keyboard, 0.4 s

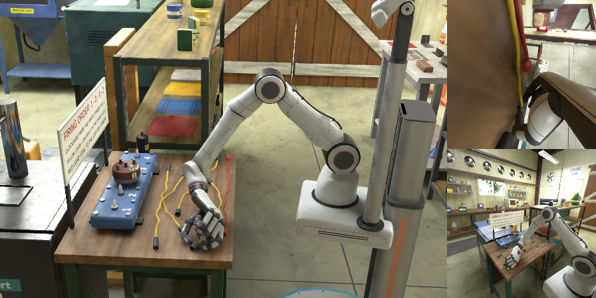R -76 997 1354, -44 53 -72, 86 0 -52, 16, tips 24 40 155, 25 93 156, 9 62 105, -14 57 94, -30 55 85. Base. Camera 1007, 1 43 90, 100 -2 0

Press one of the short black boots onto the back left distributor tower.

> a1 f1 x8 thumb 0 7 0 index 0 -4 0
